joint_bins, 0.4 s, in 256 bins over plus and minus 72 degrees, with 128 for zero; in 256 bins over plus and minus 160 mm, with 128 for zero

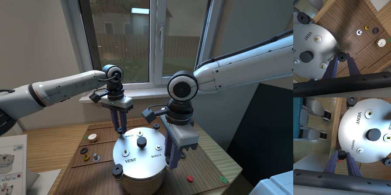R joints 141 25 -127 114 131 -66 147, 373 -106 189, 0 1 -100, 99 12 0, 31. L joints 102 18 -87 72 -81 99 -154, 530 86 190, 0 0 -100, 48 88 0, 31. Torso joints 361. Base. Camera 162 -8 514, 91 -7 -41, -8 -100 0

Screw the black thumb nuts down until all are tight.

128 128 128 128 128 128 129 0 128 128 128 128 128 128 124 45 128 128 128 128
